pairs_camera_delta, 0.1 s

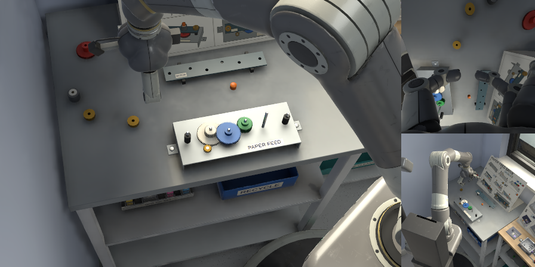R -111 -111 1074, -7 44 90, -21 -88 42, 27, tips 0 -27 157, 30 125 157, 0 24 160, -30 121 161. Base. Camera 1004, 4 -48 -87

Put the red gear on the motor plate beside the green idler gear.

position x=-53 y=-14 z=+6 rotation rx=-0.6 ry=-0.4 rz=+1.9 grip=-1 thumb thumb_x=+0 thumb_y=+0 thumb_z=+0 index index_x=+0 index_y=-1 index_z=+0 middle middle_x=+0 middle_y=+0 middle_z=+0 ring ring_x=+0 ring_y=+3 ring_z=-3 | base forward=+0 left=+0 turn_left=+0.0
